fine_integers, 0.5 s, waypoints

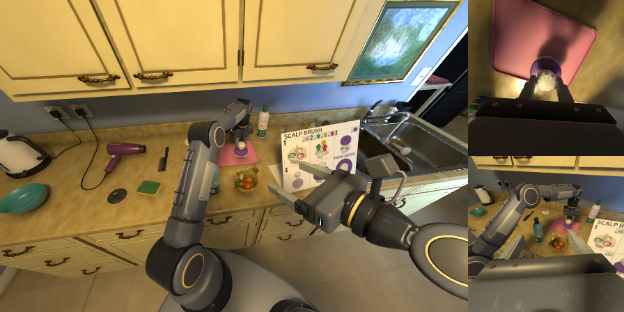R 289 12 1313, 47 80 -37, 87 -49 4, 90. L 656 279 1021, 0 0 -100, 75 -66 0, 41. Base. Head 25 46. Camera 45 34 1595, 63 30 -71, 43 -90 0
28914,1215,131330,-19070,-11552,-13311,9000,65647,27915,102068,-28591,-12954,-51,4053,0,0,0,4431,7954

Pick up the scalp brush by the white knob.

30419,10467,122349,-19400,-10429,-14238,9000,64171,28075,103917,-25282,-17874,-825,3067,-5,22,-4,4430,7950
